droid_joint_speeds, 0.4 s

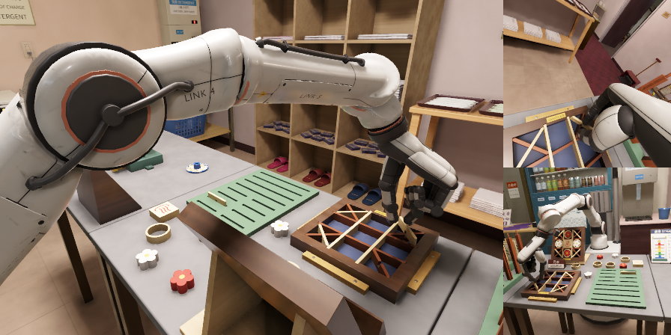R joints 8 42 57 -44 68 32, 821 -171 71, -5 6 -100, 64 -76 -8, 1, tips 21 50 177, 23 83 178, 9 62 104, -14 58 91, -30 56 83. Torso joints 303. Base. Camera 237 -324 416, 64 65 -40, 71 -71 -2

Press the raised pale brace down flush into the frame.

[0.00, 0.01, 0.09, 0.01, -0.11, 0.09, 0.99, 0.000, 0.000, 0.000, 0.000, 0.000, 0.000, 0.000, 0.000, 0.000, 0.000, -0.003, 0.004, 0.002, -0.003, 0.001, 0.000, 0.000, 0.000, 0.000]
